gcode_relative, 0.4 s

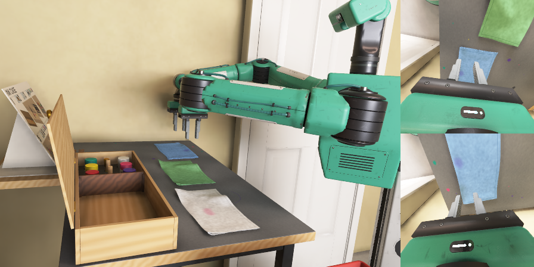R 742 -211 89, 0 0 -100, 73 68 0, 29. L 630 -92 90, -1 0 -100, 73 68 -1, 30. Base. Camera 151 1051 351, 35 -91 -20, -93 -37 6

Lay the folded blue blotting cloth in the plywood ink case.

T1 G91 G1 X4.5 Y-15.8 Z-1.4 A0.2 B0.1 C0.0 S29.3
T2 G91 G1 X5.3 Y-15.8 Z-2.2 A0.3 B-0.2 C0.0 S30.2
